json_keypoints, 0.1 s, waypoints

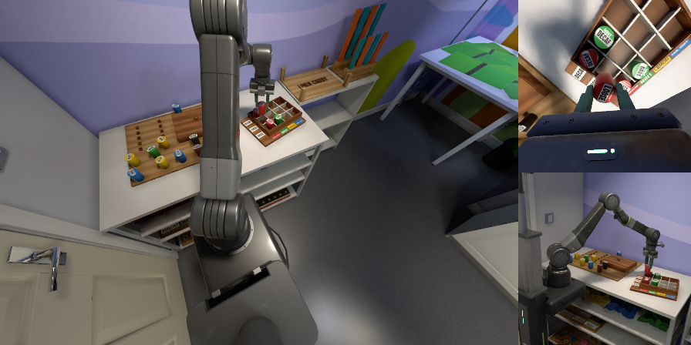R 548 -371 148, 0 0 -100, -55 -83 0, 40. Base. Camera -107 -32 720, 46 -23 -86, -44 -90 0
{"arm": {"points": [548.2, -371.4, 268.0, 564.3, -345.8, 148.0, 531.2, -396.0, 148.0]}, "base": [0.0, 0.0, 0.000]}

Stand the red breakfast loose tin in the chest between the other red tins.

{"arm": {"points": [546.3, -381.1, 258.5, 560.9, -360.4, 138.5, 533.1, -402.6, 138.5]}, "base": [0.5, 0.3, -0.001]}
